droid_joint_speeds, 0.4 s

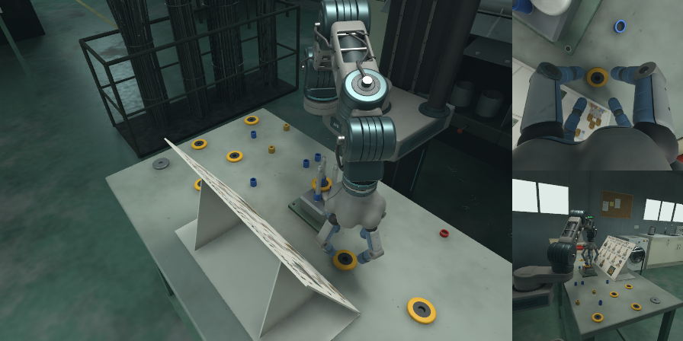R joints 14 -66 40 74 0 66 -28, 508 334 919, -1 -1 -100, 16 99 -1, 68, tips 0 -44 158, 43 0 157, 0 43 157, -43 0 158. Torso joints 578. Base. Camera 894 598 1503, -41 -64 -65, -80 59 -6

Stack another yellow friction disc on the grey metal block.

[-0.01, 0.01, 0.12, 0.03, 0.00, -0.16, -0.02, 0.58, 0.000, 0.000, 0.000, 0.000, 0.000, 0.000, 0.000, 0.000, 0.000, 0.000, 0.000, 0.000, 0.000, 0.000, 0.000, 0.000]
